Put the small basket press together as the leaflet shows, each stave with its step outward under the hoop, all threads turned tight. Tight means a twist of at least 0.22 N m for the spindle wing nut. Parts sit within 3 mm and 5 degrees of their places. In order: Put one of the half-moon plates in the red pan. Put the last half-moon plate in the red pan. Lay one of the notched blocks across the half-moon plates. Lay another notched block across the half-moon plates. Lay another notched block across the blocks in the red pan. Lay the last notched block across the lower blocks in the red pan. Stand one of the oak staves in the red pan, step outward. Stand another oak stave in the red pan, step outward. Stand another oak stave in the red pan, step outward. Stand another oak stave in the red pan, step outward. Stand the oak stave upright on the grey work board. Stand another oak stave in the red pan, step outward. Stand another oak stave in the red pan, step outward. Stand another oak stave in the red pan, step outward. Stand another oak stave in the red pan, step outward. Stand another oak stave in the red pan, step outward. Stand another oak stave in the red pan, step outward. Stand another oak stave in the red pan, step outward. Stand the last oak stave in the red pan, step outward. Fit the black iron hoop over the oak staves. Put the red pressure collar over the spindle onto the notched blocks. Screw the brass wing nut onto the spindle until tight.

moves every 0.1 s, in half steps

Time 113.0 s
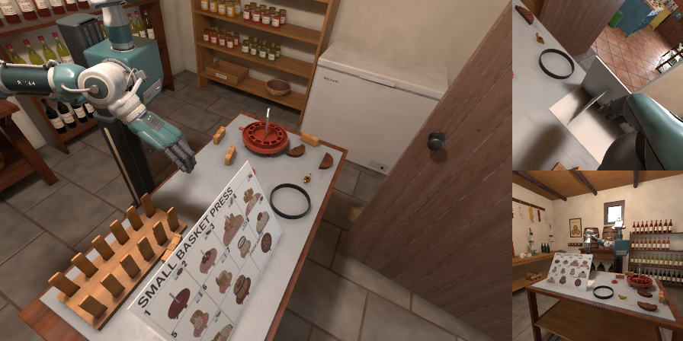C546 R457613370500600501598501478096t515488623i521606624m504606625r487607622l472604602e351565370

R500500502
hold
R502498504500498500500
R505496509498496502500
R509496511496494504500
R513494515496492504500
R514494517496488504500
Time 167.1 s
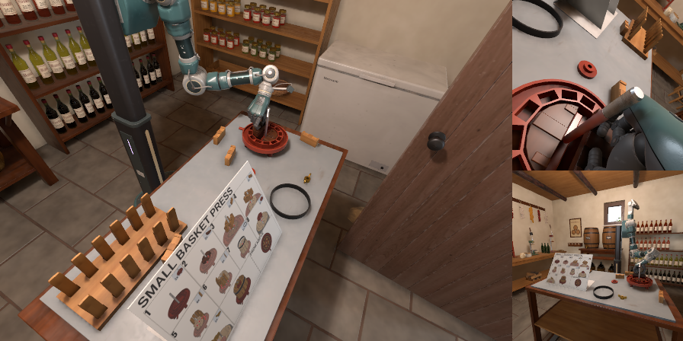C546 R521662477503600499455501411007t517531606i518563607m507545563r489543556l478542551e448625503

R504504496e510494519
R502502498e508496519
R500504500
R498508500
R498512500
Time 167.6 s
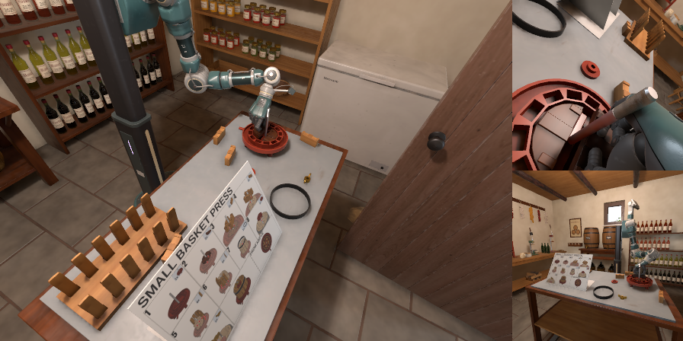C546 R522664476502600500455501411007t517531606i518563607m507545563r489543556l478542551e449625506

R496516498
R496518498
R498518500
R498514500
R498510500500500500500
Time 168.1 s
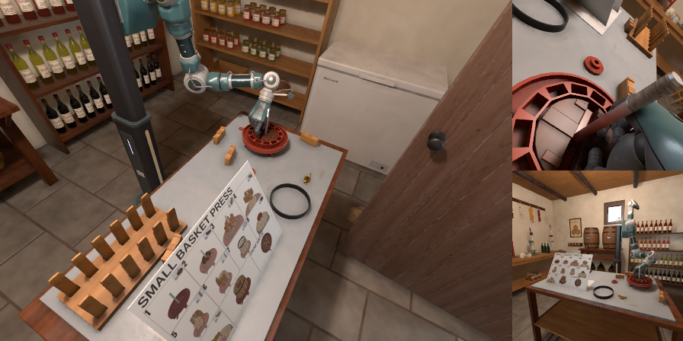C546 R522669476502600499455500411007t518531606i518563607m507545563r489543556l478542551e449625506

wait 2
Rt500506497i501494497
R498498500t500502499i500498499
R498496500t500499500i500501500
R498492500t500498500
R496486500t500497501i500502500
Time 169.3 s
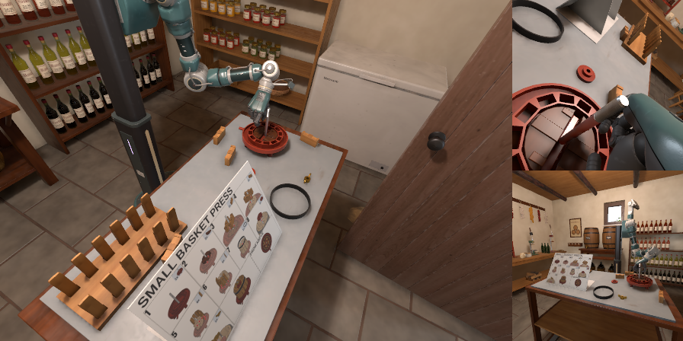C546 R521658477502600500457501410015t517525606i517568607m507544569r490540561l479539555e449624509

R526392504498478500500m499500505r500501503l500500502e543482538
R542402502498470500500r500500502e553478537
R566432500498458500500r500500502l500500502e552480521
R582470500498446498500e545490494
R606506500498436496500l501500502e537498469
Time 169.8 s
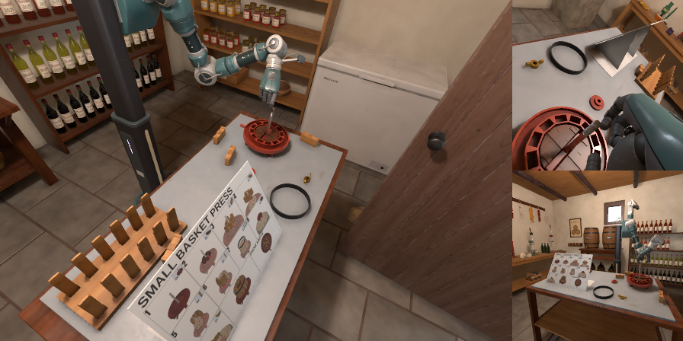C546 R531634478502600499483500401019t517525606i516575609m506544574r490540565l478539558e460620515

R616538501500432496500i501494498e528504456
R608560502500434496500i500499500e519506450
R598570503500434496500
R594576503500434496500
R596578501502436496500
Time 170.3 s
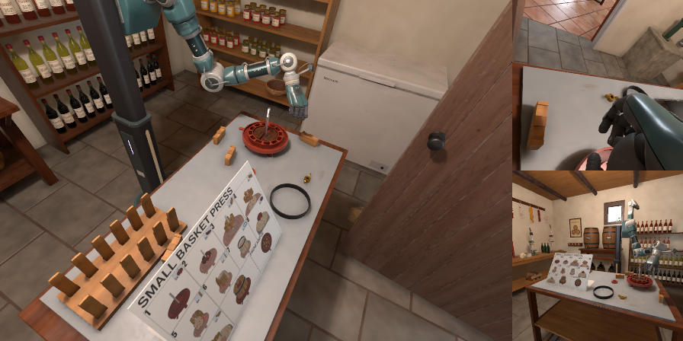C546 R563649480503600501547500412016t517525606i517568608m506544574r490541566l479539560e467621503

R590578500502440496500
R580572501503448494500
R552554501502464496500
R526534500502480496500
R506516501
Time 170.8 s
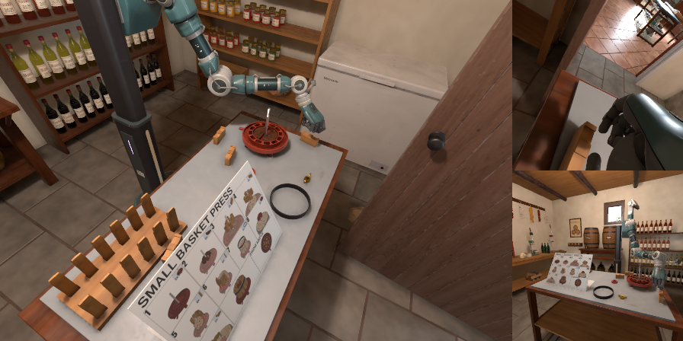C546 R581665480504600504577500437016t517525606i517568608m506544574r490541566l479539560e475618492

hold
hold
hold
Rt500500501
Rt500498505i499504506
Rt501488514i498515515
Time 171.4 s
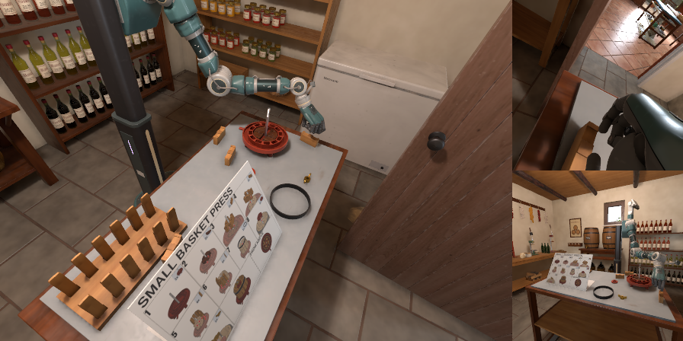C546 R581666480505600505578499437017t517525607i517569609m506544574r490541566l479539560e475618492

Rt502475517i497528516
Rt501470512i500531509
Rt500474503i501520501
Rt497486499i501509499
Rt496494499
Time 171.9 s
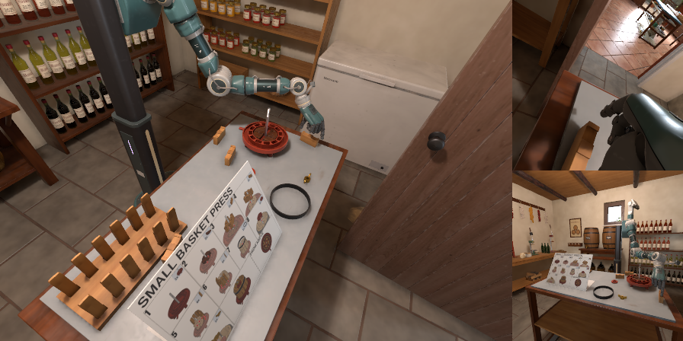C546 R581666480505600505578499437068t518491624i515604624m506544574r490541566l479539560e475618492

hold
R498500500t499508501i500498501
R498510500500498500500t500510501i500493501
R500522500500496500500i500488501
R498530500500496500500t500505500i500493500
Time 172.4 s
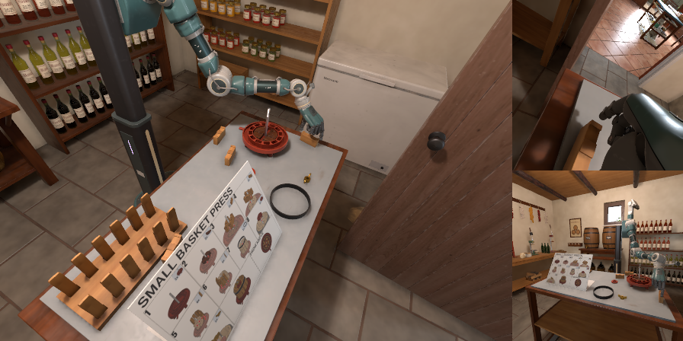C546 R581669480504600505579500438058t515497624i515597625m506544574r490541566l479539560e475618492

R498530502t500504500i500495500
R496522502t500507501i500496501l500500499
R498512500t500511501i500490502m501500497r500500497l500500497
R496506500t500511501i500488502
R496502500t500514501i500486501m500500497r500500497
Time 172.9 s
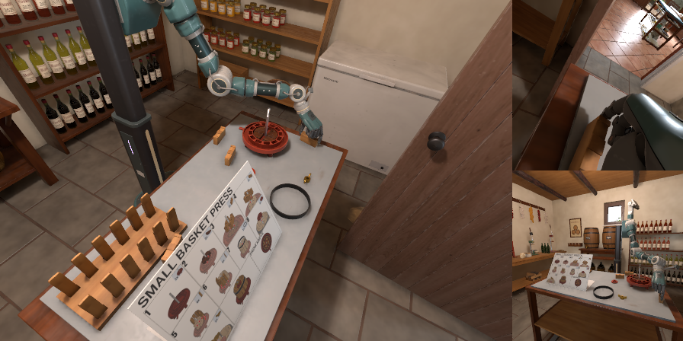C546 R581673481504600505579499439056t515499624i515595625m506544572r490540564l479539557e476618492

R496492498t501515501i501485501m500500497r500500497l501501497
R494480495t501516501i501484501m500500497
R488458481500498498500i501485501m500500497r500500497
R475442462502496498500t500516501i500486501m500500497r500501497l500500498
R456442436504496498500m500500497l500500498
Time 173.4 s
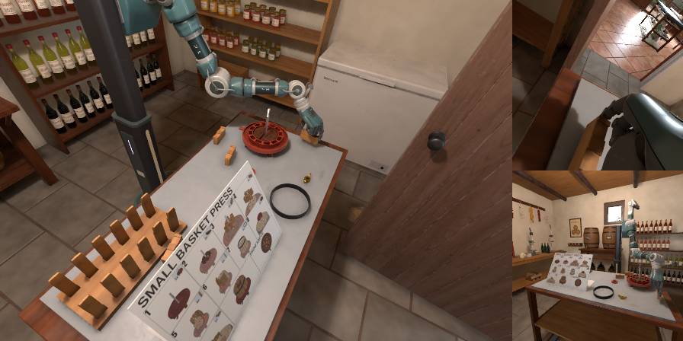C546 R579666477505600505580499440055t515499624i515594625m506544568r490541560l479540554e473619489

R439450416504494496500t500515501i500487501m500500497r500501497l500500498
R424456411506492497500m500500497l500501498
R411458419506492497500i501487501r500501498
R399464438506492497500e411512446
R387472457507490495500t500514501m500501499r500501499l500501499e398510456
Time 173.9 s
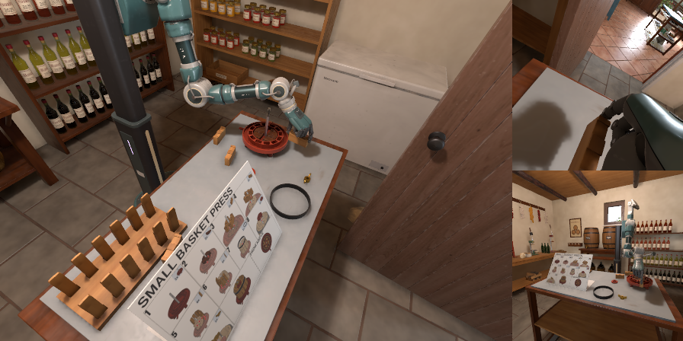C546 R559654456508599511584499445055t515499624i515595625m506544564r490542556l478541551e453624475

R381482481509490495500e388506478
R377488503508492497500e383500489
R383494525506492499500e378488475
R394498540506492499500e379474457
R425506547506494499500e411472462
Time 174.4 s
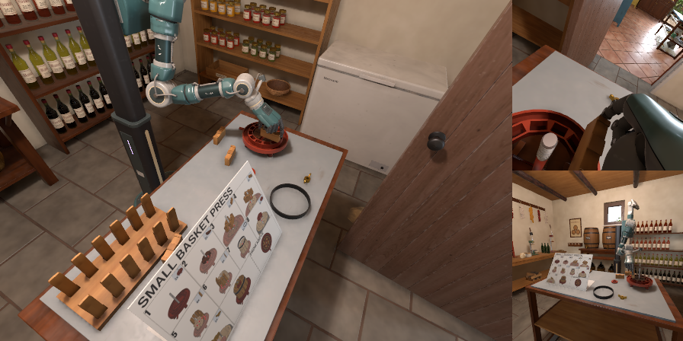C546 R531651457510598517588499452056t515499624i515595625m506545563r490542556l478542551e421622468

R460512546504496498500e450480477
R490514539e485492487
R503512528e503498490
R505508514e507500493
hold
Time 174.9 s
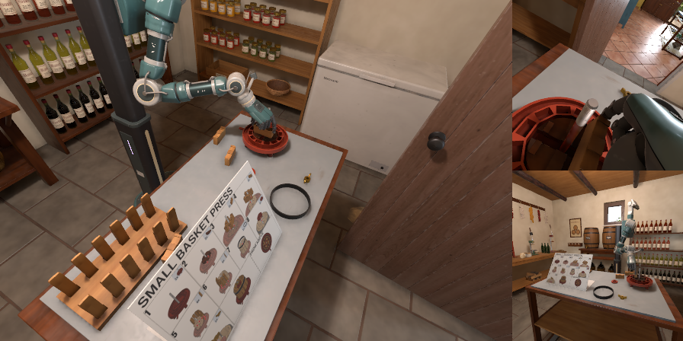C546 R524654466511598519589499454056t515499624i515595625m506545563r490542556l478542551e414619464

hold
hold
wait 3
R500500504
hold
Rt502514501r499501500
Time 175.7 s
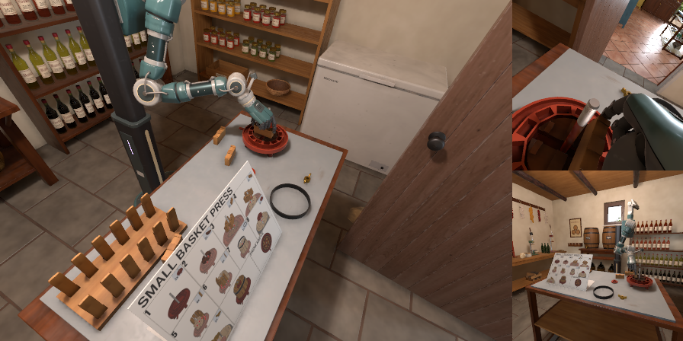C546 R524654466511597519589499454056t515499624i515595625m506545563r490542556l478542551e415620464

hold
hold
R500502504502500500500e503496492
R499506506502500498500e501494484
R501510506504498496500e500492480
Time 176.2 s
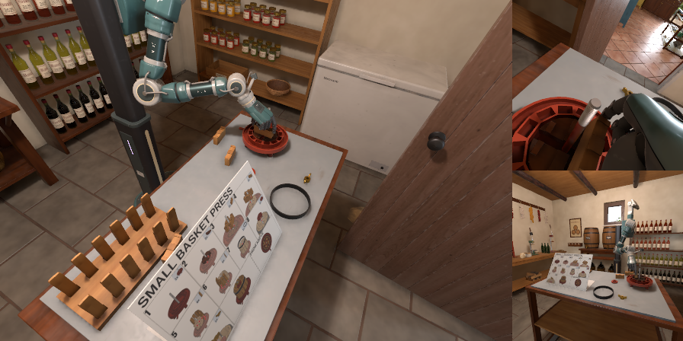C546 R524654467511597520589500454056t516499624i515595625m506545563r490543556l478542551e414619463

R501512506t500514501i500488501e500492480
R500512504504500498500e500492480
R498510502e500492480
R498506500e502492480
R498504498e502492478
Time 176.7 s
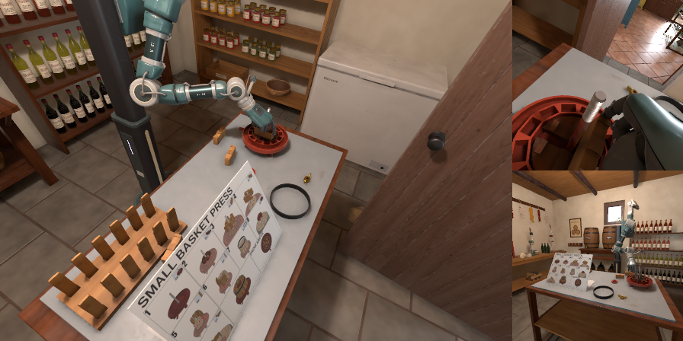C546 R525657467512597523589500454056t516499624i515595625m506545563r490543556l478542551e414617458

R498502500496500502500e506492480
R498500502494500503500e510494481
R501500508487500507500e520496476
R503502510483500508500e533496473
R505502511481500510500e536498477
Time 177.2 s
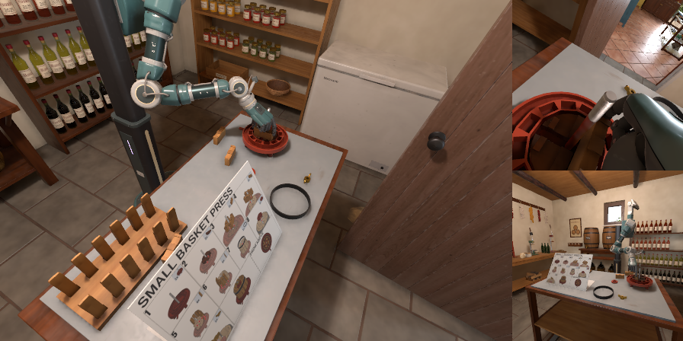C546 R525658467508599515589500454056t516499624i515595625m506545563r490543556l478542551e418615452

R503502510483500508500e534500485
R501502508489498505500t499514501i501487501
R500500504
hold
hold
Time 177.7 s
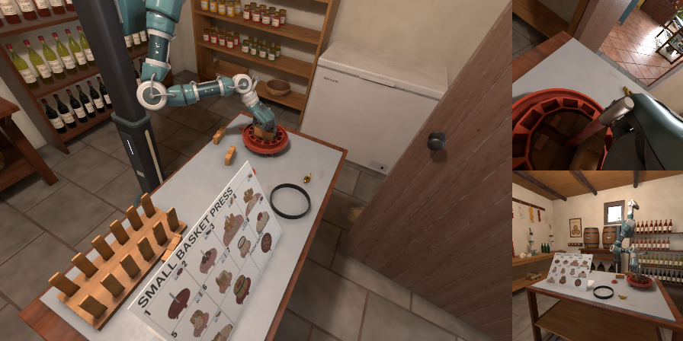C546 R525658468504600507589500455056t515499624i515595625m506545563r490543556l478542551e422615450

Rt499510501i500491501
Rt500503500i500497500
Rt500499500i500501500
Rt500499500i500501500
Rt500498500i500502500
Rt500498500i500502500
Rt500495500i500505500m500499502r500499501l500499501
Rt500491499i500508499m500499505r500500503
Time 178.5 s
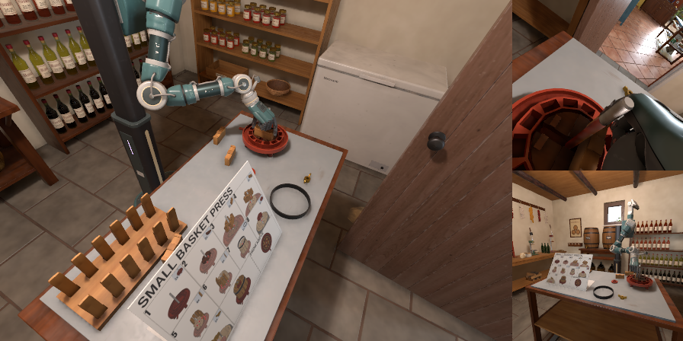C546 R525659468504600507589500455063t515494624i515600625m506545563r490543556l478542551e422615450

Rt500493499m500498507r500499505l501498505
Rm500499507r500499503l501499504
Rm500500506r500498506l501499506
hold
Rr500499504l500499504
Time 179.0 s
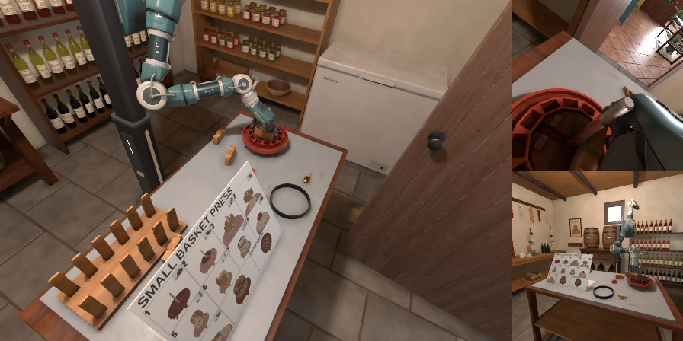C546 R525659468504600507589500455072t515487623i515605624m506543573r490541564l479539558e422615450

R498498502m500500501e507496493
R498494502r500500501e507492485
R500488502l501500500e509492485
R498480498r500500501e505494488
R489466487500498500500e496486480
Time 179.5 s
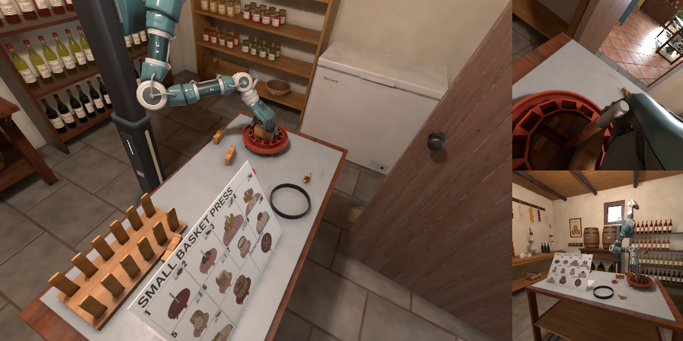C546 R525656468504600507589500455072t515487623i515605624m506543574r490540566l479539560e422614447

R480456476500494500500e485474462
R469464465500478500500e471450441
R460482460500458500500
R455502466500442500500
R456516474500434500500
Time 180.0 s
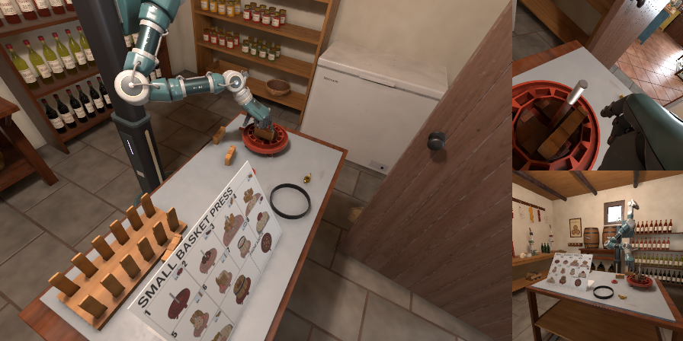C546 R517650459502600507598500481072t515487623i515605624m506543574r490540566l479539559e414598431

R460520480500434500500
R463520483500440500500e510400431
R463520483500444500500e501442466
R463518483500446500500e491478493
R465516483500444500500e492496501
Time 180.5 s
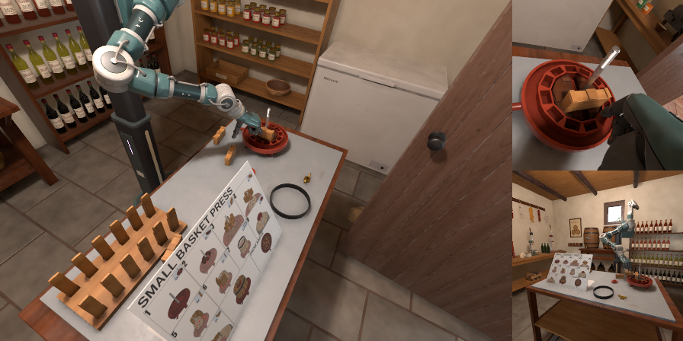C546 R507655453497600507594500535072t515487623i515605624m506543574r490540566l479539559e412579418

R463520483500440500500e500498498
R460522480500434500500e506506501
R460520478500430498500e505526513
R458522480500428498500e513530511
R457524484500430500500e526516500
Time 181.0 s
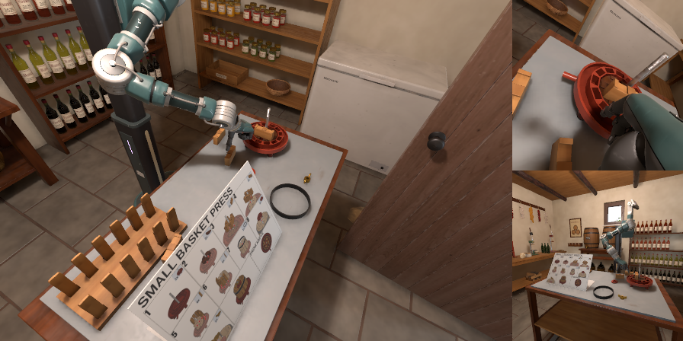C546 R498660448495600505563499578072t515487623i515605624m506543574r490540566l479539559e412582420

R461524484500436500500e535504491
R471522487500452500500
R483518492500472500500
R492510499498488502500
R496504502
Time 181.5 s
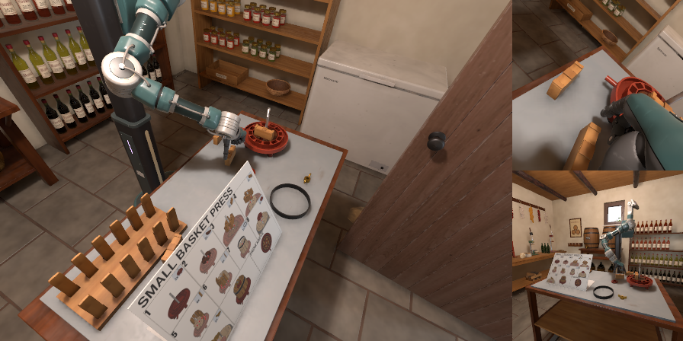C546 R490666444494600503525499597072t515487623i515605624m506543574r490540566l479539559e418583419

hold
R500500502500500500500
hold
Rt500501500i500499500
R500508502t500507501i500494501
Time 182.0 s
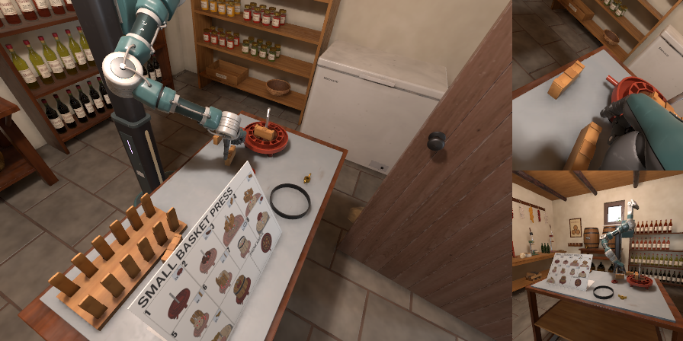C546 R490666444494600502524499597070t515488623i515602625m506543574r490540566l479539559e418583419

R500518502t500512501i500489501
R500526502t500509501i500497500
R500528502t500507500
R500524502t500505501i500500501
R500516502t500509501i500492502m500500498r500500498l500501498
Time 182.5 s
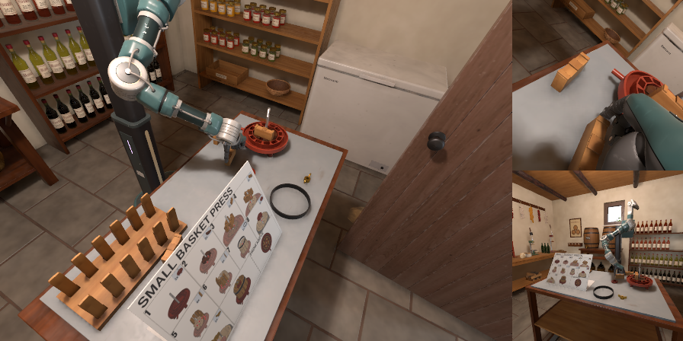C546 R490672443493600502524499597057t515499624i515598626m506543574r490540566l479539559e420586420

R500508502t500510501i500487502m500500497r500500497l500500498
Rt500511501i500486501m500500497l500500497
Rt500513501i500487501m500500497r500500497l500500498
R498502502t500515501i501487501m500500497l500501498
R498494502t500516501i501486502r500501498
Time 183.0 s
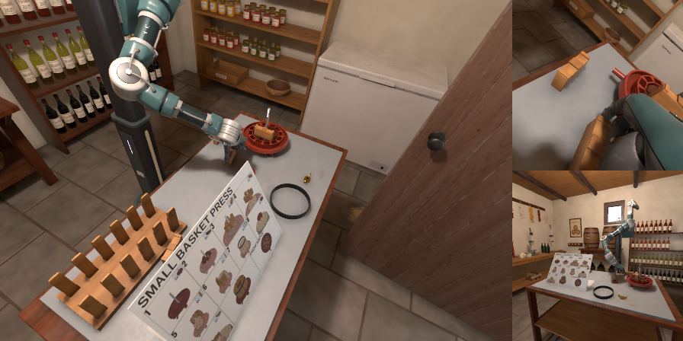C546 R490673444494600502524500597055t515499624i515595626m506544569r490540562l478540556e420587420

R498482504t500517501i501485502m500500498r500501498l500501498
R492464523500496500500t500518500i500483501m500501498r500501498
R485448549500488502500t501519500i501481501m500501498r500501498l501501498
R477446580500476502500t501521500i500480501m500501498r500501498
R472454610502466504500t501522500m500500498r500501498
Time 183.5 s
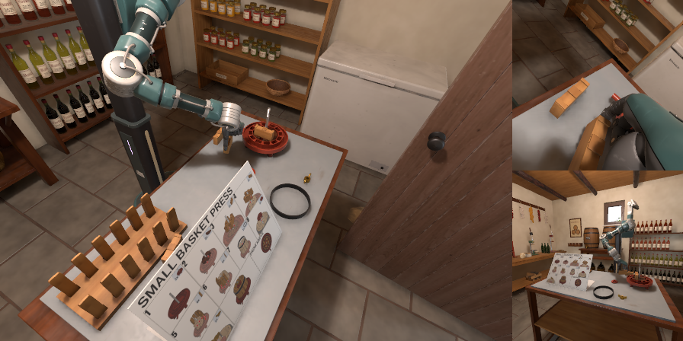C546 R486662456492600501512500599055t515499624i515594626m506545566r490542559l479541553e418582418

R478462627501458506500t501524500i500479501m500500498l500500499
R490468634499450506500t501523500m500500498r500501498l500500498e576524499
R512474628499442506500t501522500i501480501
R535478618499436508500i501481501m500500499r500501498
R566482592497432508500t501521500i501482501l500501499
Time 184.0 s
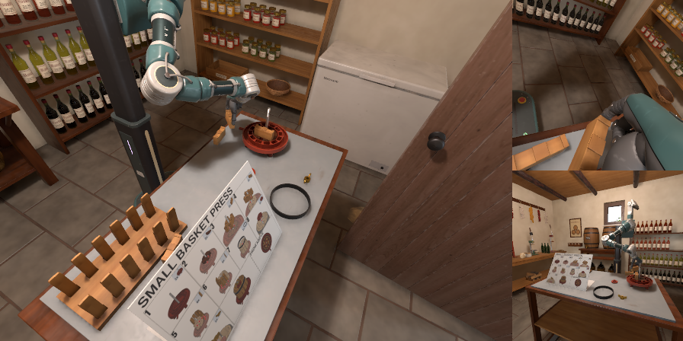C546 R487655485488599496467500594055t515499624i515595626m506545564r490543557l478541551e443587419

R594482565497432508500t501520501m500500499
R615482533495436508500t501519501i501482502
R626484506495442506500t501518501i501483502
R628486482496450504500t500519500i501481501
R624490467496458502500t501522500i501478501
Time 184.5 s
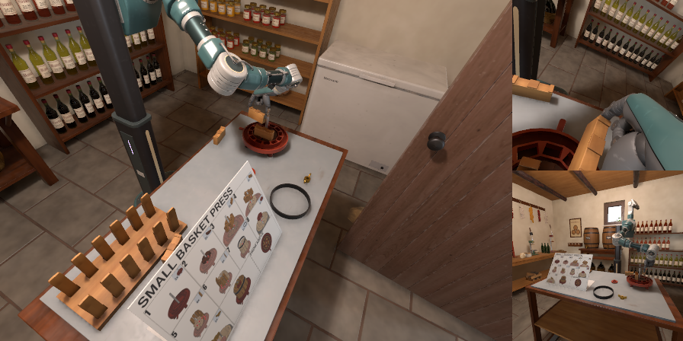C546 R521652491487598484419499559055t515499624i515595626m506545563r490543556l478542551e487584436

R594496459496468502500t501525500i501475501
R558504455498478500500t501525500i501478501
R522510460498488500500t501524500
R499510472i501479501
R492508483
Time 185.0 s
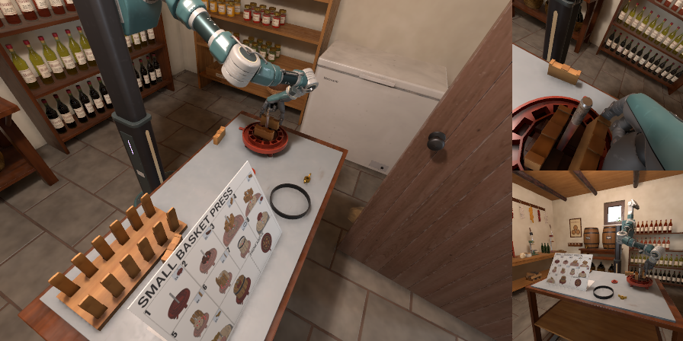C546 R532653482489597481412499547055t515499624i515594626m506545563r490543556l478542551e497580443

hold
R496500500500500498500t501522500i501480501
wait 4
Rt501521500
R496498500i501481501
hold
hold
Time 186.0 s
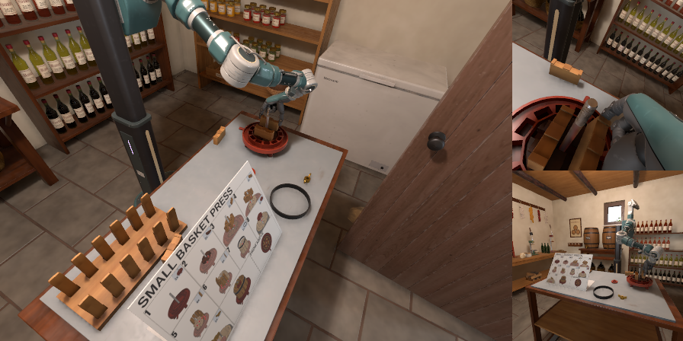C546 R531654481489598481412500547055t515500624i515595626m506545563r490543556l478542551e496580442

R496500498500498502500
R495502493498498502500t501519500i501482501
R495508493496498502500
R495512493496500504500
R496510496498500502500t501518501i500483502
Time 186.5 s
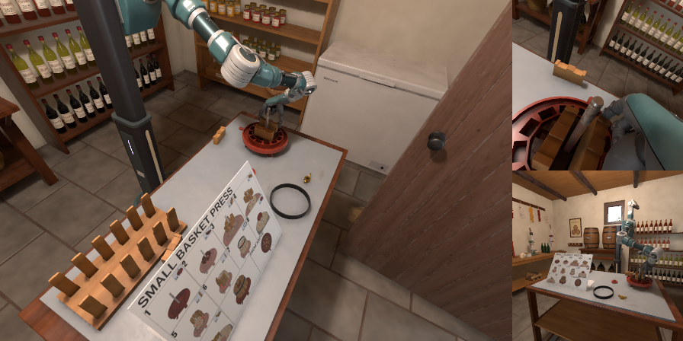C546 R531655480488597479411499546055t515499624i516595626m506545563r490543556l478542551e497580444

R496508500i500484501
R498506502t501517501i500485501
Rt501518501i500482501
R498500502502500498500t501520500i500481501
R496500500506500497500
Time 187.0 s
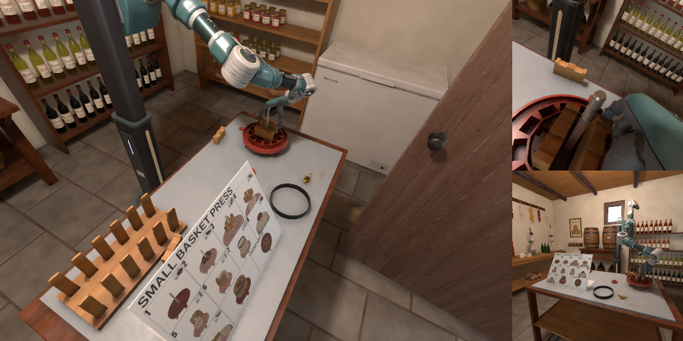C546 R531657480488597479411499546055t515499624i515595626m506545563r490543556l478542551e497581444

R494502495513500493500
R493502491517500492500t501519501i502482502
R491502491519500490500
R493502491517500490500t500517501i501483502
R493500493511500495500t500519500i500481501
